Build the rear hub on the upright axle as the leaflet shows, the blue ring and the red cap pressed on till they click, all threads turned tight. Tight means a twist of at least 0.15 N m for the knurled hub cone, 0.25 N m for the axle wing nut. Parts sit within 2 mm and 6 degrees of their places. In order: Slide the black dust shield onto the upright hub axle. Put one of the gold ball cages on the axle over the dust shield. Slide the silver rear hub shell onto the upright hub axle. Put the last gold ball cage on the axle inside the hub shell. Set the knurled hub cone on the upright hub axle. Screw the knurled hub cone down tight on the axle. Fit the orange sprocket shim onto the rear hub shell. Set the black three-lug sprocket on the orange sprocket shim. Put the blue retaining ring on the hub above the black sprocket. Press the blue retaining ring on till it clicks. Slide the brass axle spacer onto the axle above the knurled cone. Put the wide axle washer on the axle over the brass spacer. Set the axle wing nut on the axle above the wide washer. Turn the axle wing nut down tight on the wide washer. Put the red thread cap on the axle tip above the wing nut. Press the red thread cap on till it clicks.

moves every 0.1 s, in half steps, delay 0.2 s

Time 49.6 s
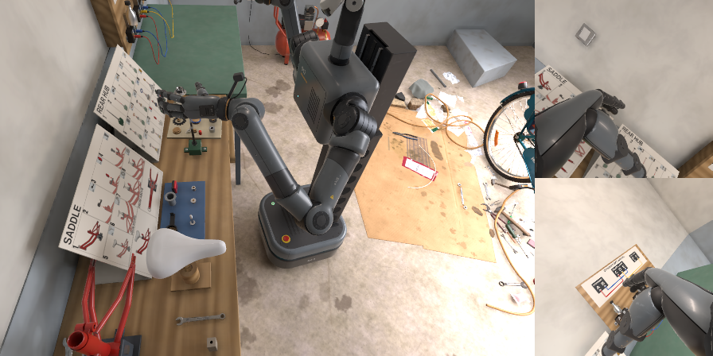C552 R471622575413512452450480584096t517487622i529606624m506607625r482607621e555705565 L444636433436515575577508564096t517513622i529394624m506393625r482393621e544685362

hold
B498500494
B494500479
R504500502 B489500460
L504498506 B485501445
B483501440
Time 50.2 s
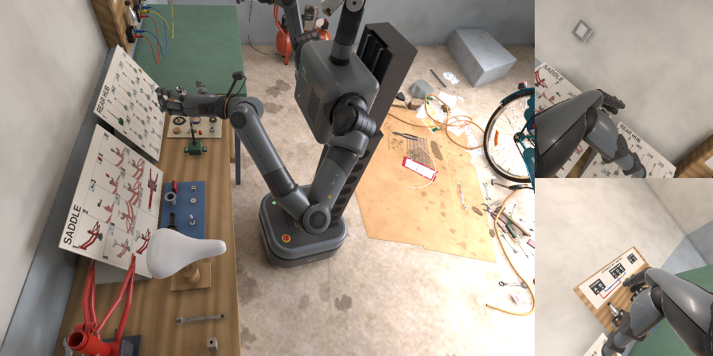C552 R478622581411512457455480587096t517487622i529606624m506607625r482607621e563705567 L444636440440515579580508559096t517513622i529394623m506393625r482393621e541685365

B484501444
B488501457
B493500477
hold
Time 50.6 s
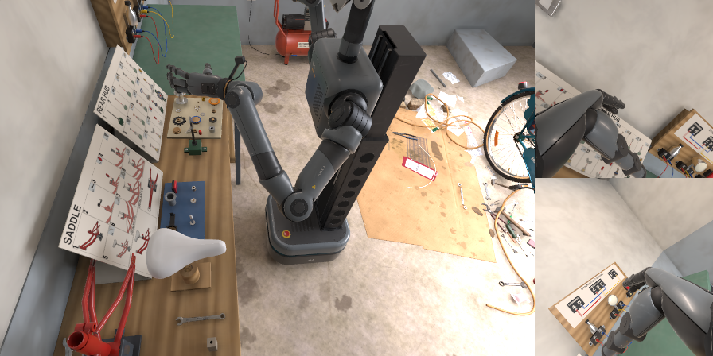C552 R505622598405512472470480593096t517487622i529606623m506607625r482607621e584705569 L448635465454515587589509545096t517513622i529394623m506393625r482393621e529685374

R492500495 L496502494
L498500496
hold
hold
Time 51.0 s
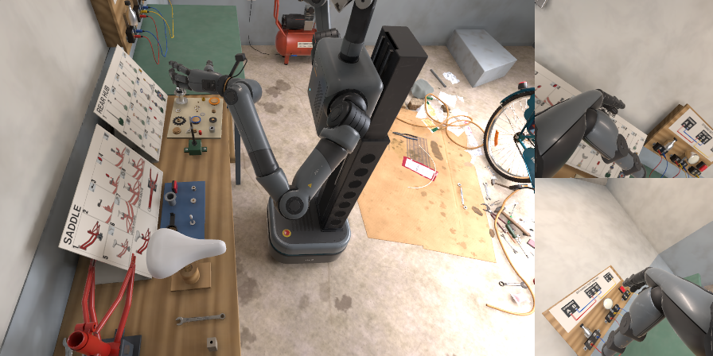C552 R505622598405512473471480594096t517487622i529606623m506607625r482607621e586705569 L447636466455515588589508544096t517513622i529394623m506393625r482393621e529685374

R502500502
hold
hold
hold
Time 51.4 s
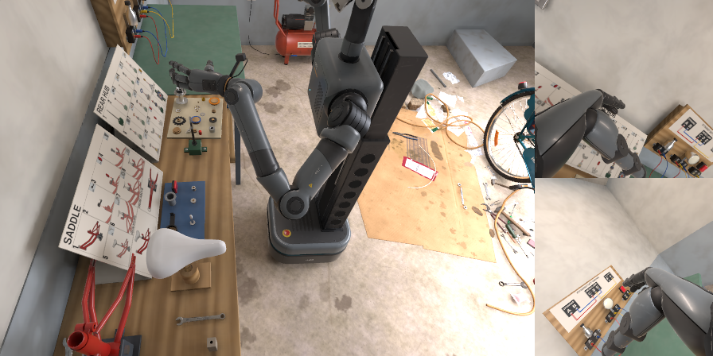C552 R505622598405512473471480594096t517487622i529606623m506607625r482607621e585705569 L448636466455515588589508545096t517513622i529394623m506393625r482393621e529685374

hold
Rm500499500
Rm500485500r501492501
Rm500453486r503463497
Ri500499500m500445466r505438472
Rm500457454r504446451
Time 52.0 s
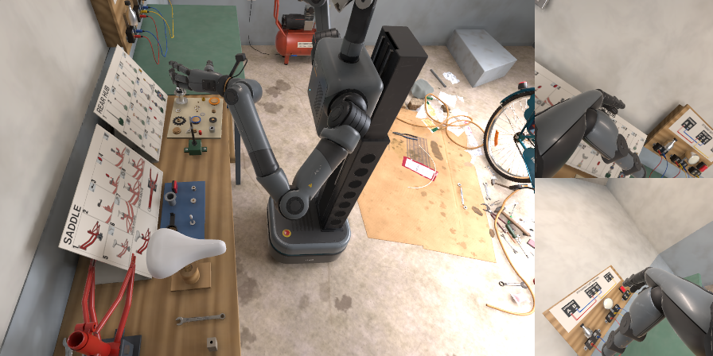C552 R506622598405512473471480594096t517487622i529606623m506597625r483602622e586705569 L448636466455515588589508544096t517513622i529394623m506393625r482393621e529685374

Rm500481465r502472455
Rr500494475
Rm500499494r500499492
Rr500500495
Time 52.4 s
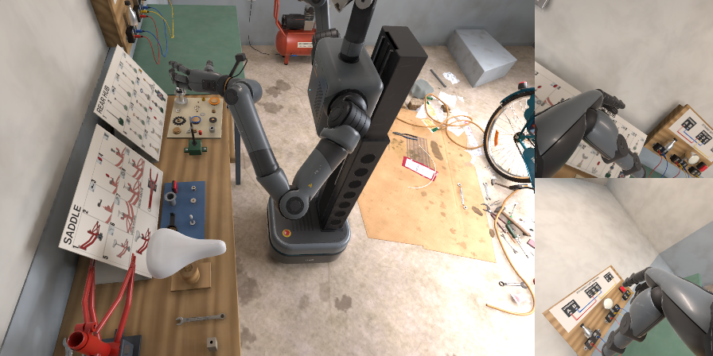C552 R506622598405512473471480594071t517487622i529605624m506544578r487540574e586705569 L448636466455515588589508544096t517513622i529394623m506393625r482393621e529685374

Rr500501496
R496498498498498502500
R488498493494494504500r500500499
R483496489492490505500
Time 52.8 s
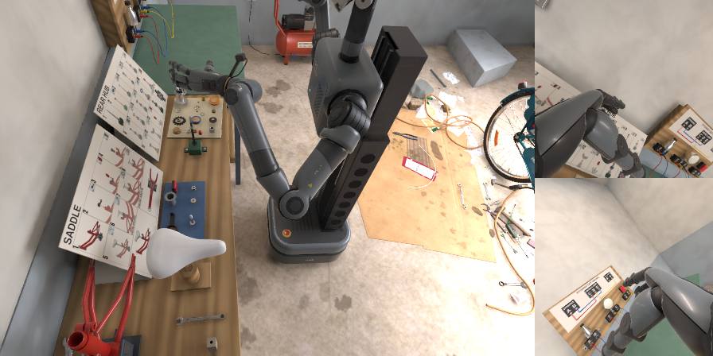C552 R506622598405512473471480594071t517487622i529605624m506544575r487540567e585705569 L448636466455515588589508544096t517513622i529394623m506393625r482393621e529685374

R477494484487486507500e490500505
R471492480483482509500e485500507
R466488475477480512500e479500508
R460486471473476512500e475502510
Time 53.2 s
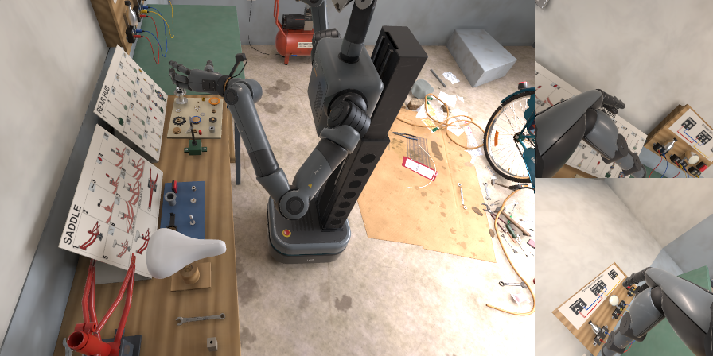C552 R501621595407505464463486592071t517487622i529605624m506544575r487540567e583705570 L448636466455515588589508544096t517513622i529394623m506393625r482393621e529685374

R455486464471472512500e471500510
R451484460467468513500e467500510
R449484456461464511500e463500511
R444482448457460509500e459498513
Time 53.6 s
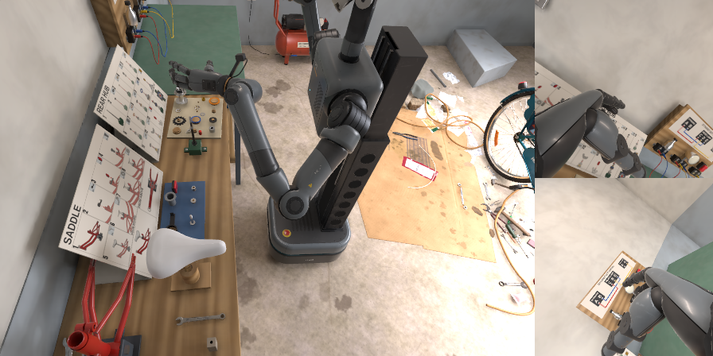C552 R493617588416488447447500585071t517487622i529605624m506544575r487540567e576705572 L448636466455515588589508545096t517513622i529394623m506393625r482393621e529685374

R440480443453458506500e457496511
R438482439450454504500e455496511
R437484433448452500500e453494510
R433486429444450494500e449492510
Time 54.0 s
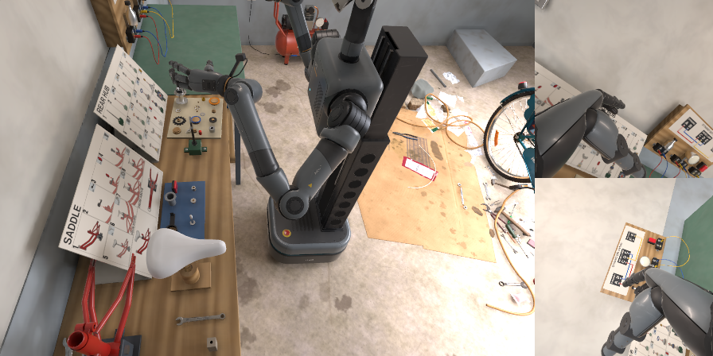C552 R481612576436463433423521561071t517487622i529605624m506544575r487540567e567704575 L448636466455515588589508545096t517513622i529394623m506393625r482393621e529685374

R432488423443450488500e447488510
R430492416443448482500e447488510
R429498412444448476500e447484510
R427506406444448470500e447482508
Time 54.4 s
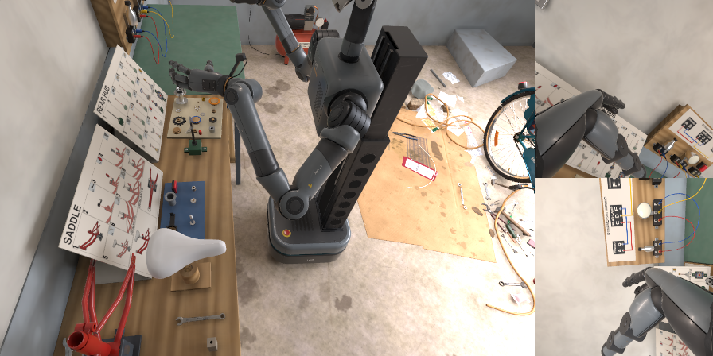C552 R467608560459437434411542515071t517487622i529605624m506544575r487540567e555702577 L448636466455515588589508545096t517513622i529394623m506393625r482393621e529685374

R425516400445448462500e447480508
R424528394447450454500e447478508
R424540390450452448500e449474508
R426554388454456442500e451472506
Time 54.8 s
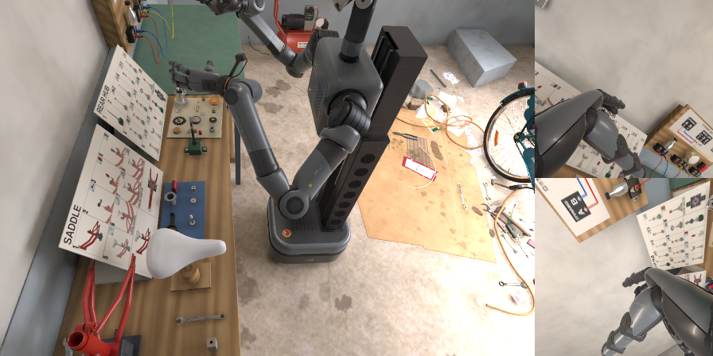C552 R451610540465421450428557460071t517487622i529605624m506544575r487540567e544698579 L448636466455515588589508545096t517513622i529394623m506393625r482393621e529685374

R431568386457460436500e453470506
R434580389457464429500e455468507
R439576407450470422500e457464509
R448540448430480418500e467462513
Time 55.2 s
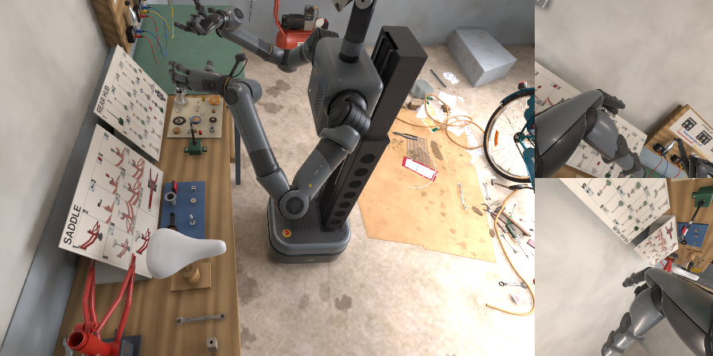C552 R434622516445425463474558423071t517487622i529605624m506544575r487540567e533692579 L448636466455515588589508545096t517513622i529394623m506393625r482393621e529685374

R456496497412492419500e477462518
R465468531400498422500e485464519
R470464546393500426500
R470476546393500428500
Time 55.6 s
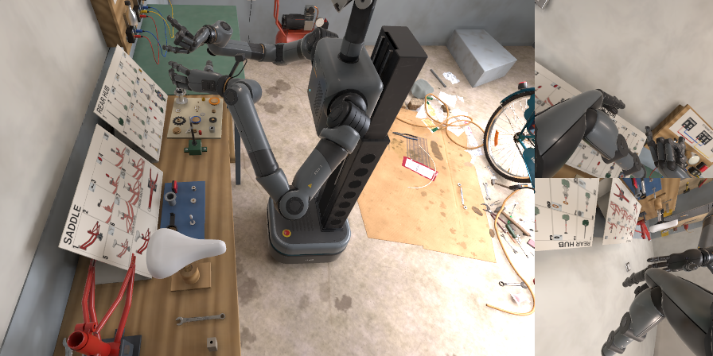C552 R422629509412454488508510401071t517487622i529605623m506544575r487540567e527685582 L448636466455515588589508545096t517513622i529394623m506393625r482393621e529685374

R473492542395502430500e493472513
R477506538397504430500e493472513
R481518535399506434500e493474512
R486530529403510436500e495476512
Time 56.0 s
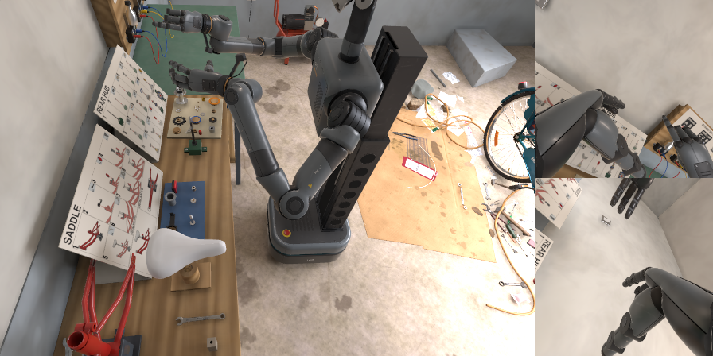C552 R415627519400506504493435425071t517487622i529605623m506544575r487540567e526679585 L448636466455515588589508544096t517513622i529394623m506393625r482393621e529685374

R488538525406514439500e495474512
R494546522414516441500e495476510 L500500498
R500552520420522444500e497478510
R507552519428526448500e495476508
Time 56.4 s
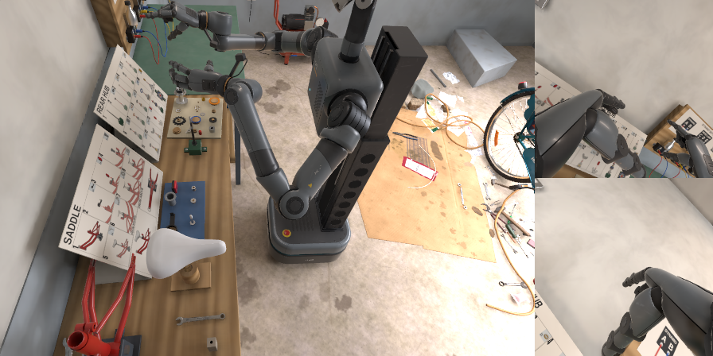C552 R412636524414550489452414484071t517487622i529605623m506544575r487540567e524674587 L448636466455515588589508544096t517513622i529394623m506393625r482393621e529685374

R511554515436528451500e495476508
R515556515443530454500e495478508
R521554518449534458500e497478508 L500500502
R523550518455534460500e499480508
